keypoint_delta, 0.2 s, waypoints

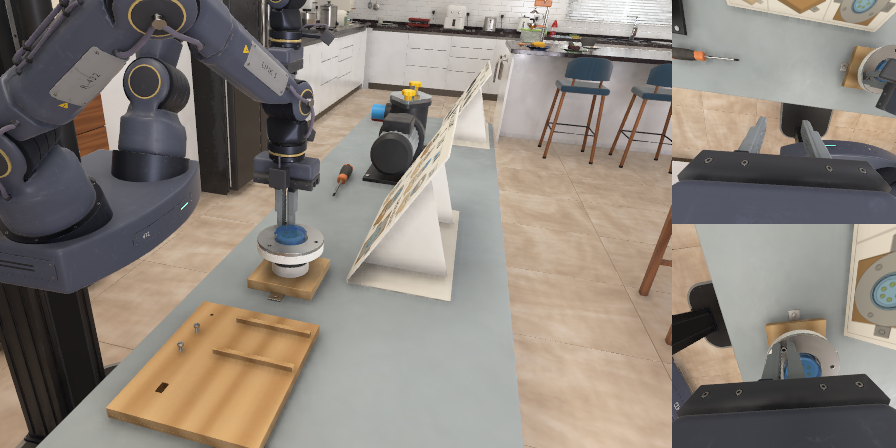R -74 387 821, 0 100 0, 96 1 -28, 8. L -98 224 1048, 0 100 0, -21 0 -98, 50. Base. Camera 486, 2 43 90, 100 -5 0

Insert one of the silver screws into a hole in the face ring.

R500502500515499505490499492 L500500500 B500500500
